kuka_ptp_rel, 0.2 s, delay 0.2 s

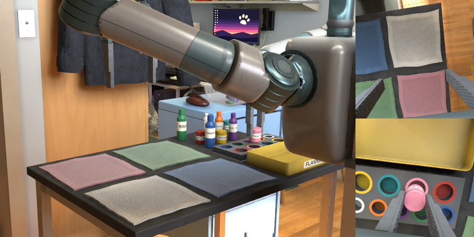R joints 103 45 -108 125 -88 78 -100, 492 -204 842, 0 -1 -100, 3 100 -1, 41. L joints 136 59 -112 116 118 -97 54, 473 340 1073, 0 0 -100, 0 100 0, 128. Torso joints 595. Base. Camera -639 1108 1274, 75 -63 -22, -64 -77 1

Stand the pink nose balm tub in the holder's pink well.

R: GRIP(36.6)
